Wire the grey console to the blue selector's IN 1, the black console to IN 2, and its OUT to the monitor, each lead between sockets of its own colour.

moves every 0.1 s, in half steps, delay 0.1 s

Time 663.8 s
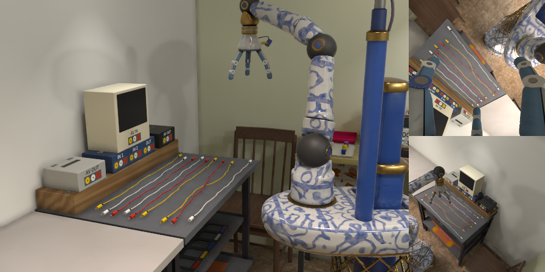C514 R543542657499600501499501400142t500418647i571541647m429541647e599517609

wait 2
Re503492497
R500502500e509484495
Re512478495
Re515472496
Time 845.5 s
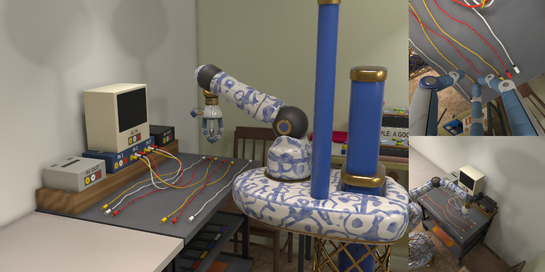C514 R512618703499599486513514598021t500466647i510505646m490506646e511544634

R545540544494522502500
R529548538498512501500
R519544531
R510534522
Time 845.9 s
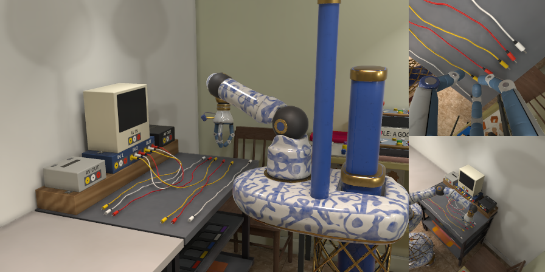C514 R521628713495598483527518595021t500466647i510505646m490506646e519553644

R505520514
R502508506
hold
hold
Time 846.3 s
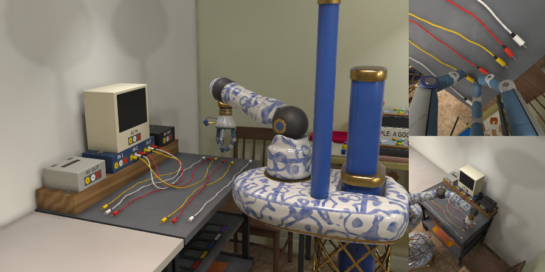C514 R522632715495598483527517595021t500466647i510505646m490506646e520555646

hold
R494514492500498500500
R490528485
R487534485500496500500
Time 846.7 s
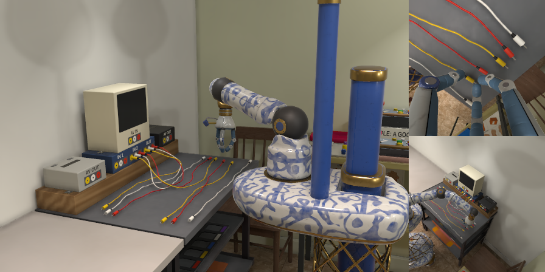C514 R521634714495598483526517595021t500466647i510505646m490506646e518556645

R489536488500496500500
R492534491
R497530495e492522498
R499522498e494518499
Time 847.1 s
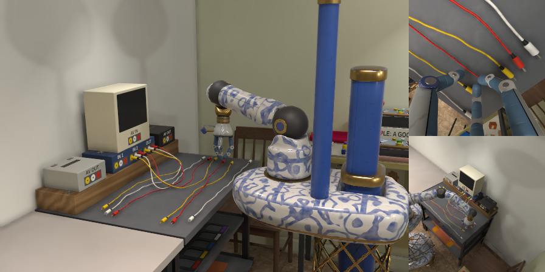C514 R519642712496598483524517595021t500466647i510505646m490506646e516559644

R500516500
R500510500
hold
hold
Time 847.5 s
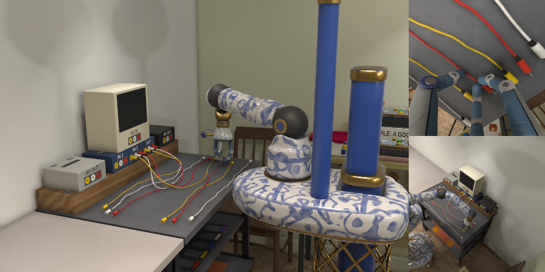C514 R519645712496598483524517595021t500466647i510505646m490506646e516561644

Rm500501501
hold
hold
hold
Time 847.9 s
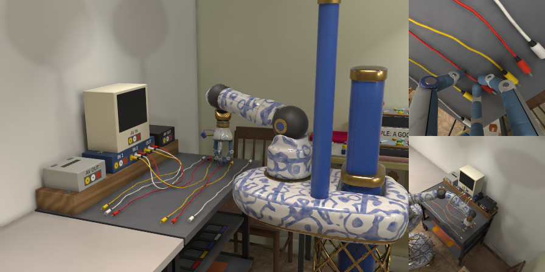C514 R519645712496598483524517595022t500466647i510505646m490506647e516561644

R500502500m500501500
hold
hold
Rm500502500
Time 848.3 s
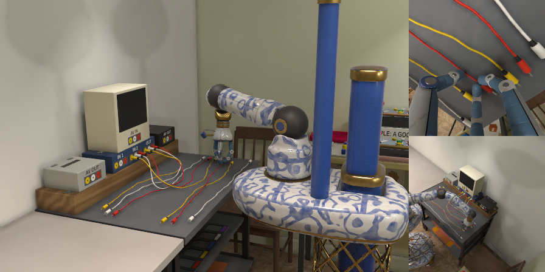C514 R519645712496598483524517595021t500466647i510505646m490506647e516561644

hold
hold
Rm499501500
R500502500
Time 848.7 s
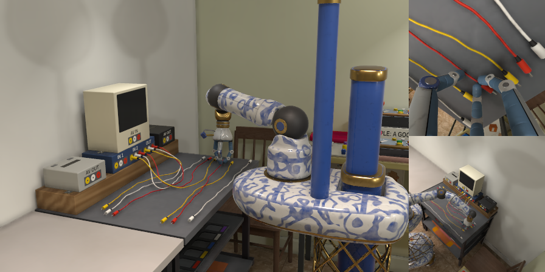C514 R519645712496598483524517595022t500466647i510505646m490506646e516561644

hold
Rm499501501
hold
Rm500501502
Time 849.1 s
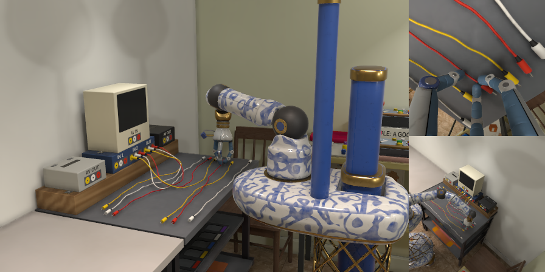C514 R519645712496598483524517595022t500466647i510505646m489506646e516561644

Rm501501502
Rm502501502
Rm502501501
Rm501501499
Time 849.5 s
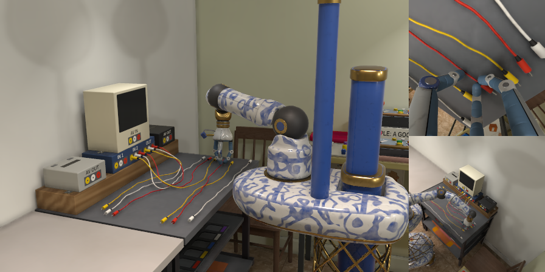C514 R519645712496599483524517595021t500466647i510505646m490505648e516561644

Rm501502498
Rm497504499
R500502500m496505499
Rm496504500
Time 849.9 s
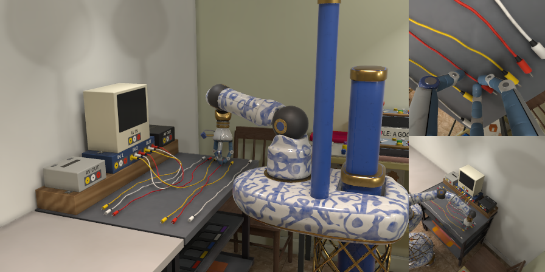C514 R519645712496598483524517595022t500466647i510505646m489507646e516561644

hold
Ri502501501m499499502
Ri502502502m503495501
Ri503503502m504493500
